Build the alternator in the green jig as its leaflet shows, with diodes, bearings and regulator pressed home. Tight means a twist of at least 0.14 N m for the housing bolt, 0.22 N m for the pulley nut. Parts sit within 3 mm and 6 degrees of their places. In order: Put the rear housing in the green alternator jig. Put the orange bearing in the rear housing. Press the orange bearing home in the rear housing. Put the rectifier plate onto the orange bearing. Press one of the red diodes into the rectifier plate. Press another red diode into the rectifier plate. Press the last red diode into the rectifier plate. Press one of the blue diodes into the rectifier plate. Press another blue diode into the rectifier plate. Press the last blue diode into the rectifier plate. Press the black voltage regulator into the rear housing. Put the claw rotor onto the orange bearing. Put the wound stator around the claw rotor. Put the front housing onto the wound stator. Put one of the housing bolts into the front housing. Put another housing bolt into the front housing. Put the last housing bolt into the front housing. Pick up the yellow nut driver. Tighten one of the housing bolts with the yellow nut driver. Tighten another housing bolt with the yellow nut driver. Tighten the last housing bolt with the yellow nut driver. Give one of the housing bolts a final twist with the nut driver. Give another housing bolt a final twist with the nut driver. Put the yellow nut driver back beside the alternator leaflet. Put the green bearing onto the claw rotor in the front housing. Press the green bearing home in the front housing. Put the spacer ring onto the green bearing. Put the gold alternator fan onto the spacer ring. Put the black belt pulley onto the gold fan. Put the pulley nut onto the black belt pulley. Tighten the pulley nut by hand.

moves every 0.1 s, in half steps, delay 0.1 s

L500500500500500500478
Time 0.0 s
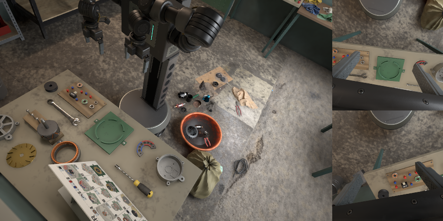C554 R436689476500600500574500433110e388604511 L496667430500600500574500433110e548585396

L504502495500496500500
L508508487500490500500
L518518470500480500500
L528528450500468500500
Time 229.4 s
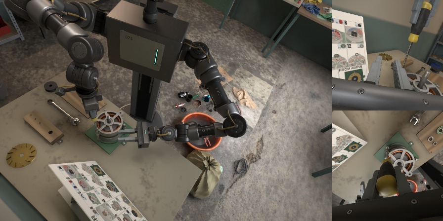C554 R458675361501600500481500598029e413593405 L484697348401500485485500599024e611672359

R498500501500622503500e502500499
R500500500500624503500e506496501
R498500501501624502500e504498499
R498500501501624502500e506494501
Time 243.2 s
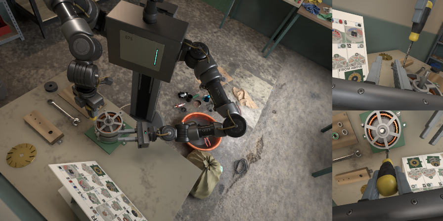C554 R458674361500600499576499435029e426578414 L484697348401500485485500599024e611672359

R504482499500514500500
R506484495500508500500
R513486491
R513486488
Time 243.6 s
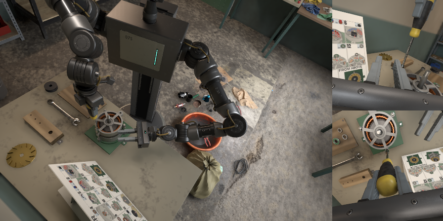C554 R459671360500600499572500431029e427577415 L484696348401500485485500599024e611672359

R512488489
R508492494
hold
hold
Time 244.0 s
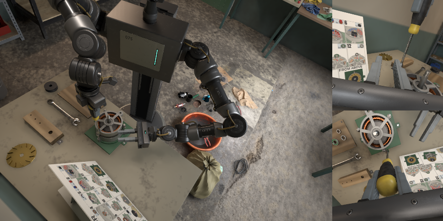C554 R461669359500600499572500431029e429577414 L484697348401500485485500599024e611672359

R500498500
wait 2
R500500500
hold
R500502500
hold
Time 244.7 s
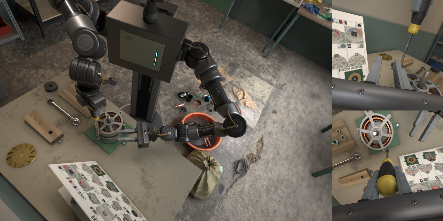C554 R461669358500600499572499431029e429577414 L484697348401500485485500599024e611672359

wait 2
R500500503
R496504505500502500500
R492508509500504500500
R488512511500504500500
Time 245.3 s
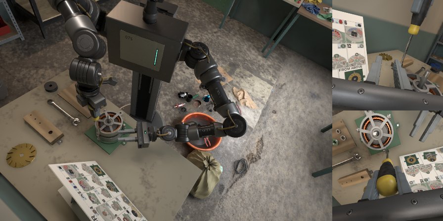C554 R460670359499600499572500431029e428577414 L484697348401500485485500599024e611672359

R488512511500504500500
R492510509
R495508506501502502500
R498506504
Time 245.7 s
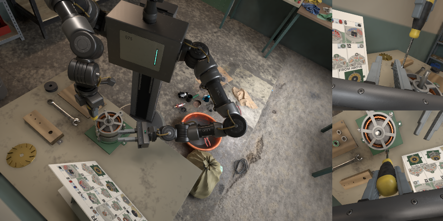C554 R458672361499600499570500429029e426578414 L484697348401500485485500599024e611672359

R500506500
R500504500
hold
hold
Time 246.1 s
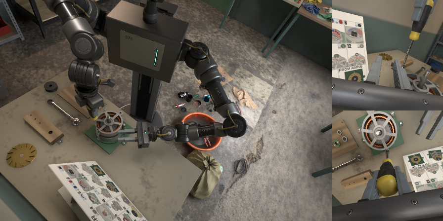C554 R458674361499600499570500429029e426578414 L484697348401500485485500599024e611672359

hold
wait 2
R502502499
R502504499
R500506500
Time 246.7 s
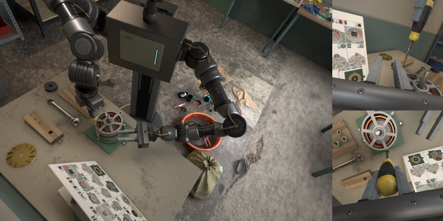C554 R458674361499600499570500429029e426579413 L484697348401500485485500599024e611672359

R500506500
R501506502
R500504500
R500502500499500498500
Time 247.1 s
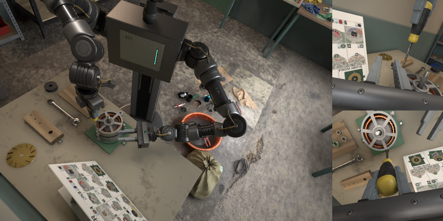C554 R458676361499600499570500429029e426579413 L484697348401500485485500599024e611672359

hold
hold
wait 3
R502498499
hold
